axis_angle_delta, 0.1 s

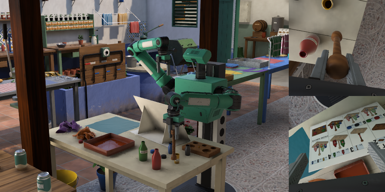R 304 -134 441, -4 0 -100, 30 96 -1, 110. L 735 302 197, -1 1 -100, -1 100 1, 30. Base. Camera 2233 1486 887, -71 -66 -24, -68 73 -1

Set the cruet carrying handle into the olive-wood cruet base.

right position: 0.0 0.0 0.0
left position: -2.8 -0.4 3.0; rotation: 0.92 -0.38 0.06 0.1; gripper: 2.0
